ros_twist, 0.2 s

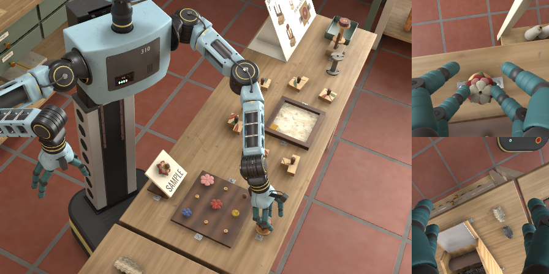R 354 -386 327, 0 0 -100, 0 100 0, 112, tips 19 -66 131, 19 66 131, -19 66 131, -19 -66 131. L 679 152 75, 41 14 -90, 31 -95 0, 49, tips 19 33 131, 19 -33 131, -19 -20 134, -19 21 134. Base. Camera 1248 -692 1508, -50 46 -74, 61 79 8

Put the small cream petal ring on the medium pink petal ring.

right_twist: {linear: {x: 0.000, y: 0.000, z: 0.000}, angular: {x: 0.00, y: 0.00, z: 0.00}}
right_gripper: {position: 0.112}
right_thumb: {thumb_x: 0.000, thumb_y: 0.000, thumb_z: 0.000}
right_index: {index_x: 0.000, index_y: 0.000, index_z: 0.000}
right_middle: {middle_x: 0.000, middle_y: 0.000, middle_z: 0.000}
right_ring: {ring_x: 0.000, ring_y: 0.000, ring_z: 0.000}
left_twist: {linear: {x: 0.002, y: -0.001, z: -0.023}, angular: {x: 0.00, y: 0.00, z: 0.00}}
left_gripper: {position: 0.049}
left_thumb: {thumb_x: 0.000, thumb_y: 0.000, thumb_z: 0.000}
left_index: {index_x: 0.000, index_y: 0.000, index_z: 0.000}
left_middle: {middle_x: 0.000, middle_y: 0.000, middle_z: 0.000}
left_ring: {ring_x: 0.000, ring_y: 0.000, ring_z: 0.000}
cmd_vel: {linear: {x: 0.000, y: 0.000}, angular: {z: 0.00}}
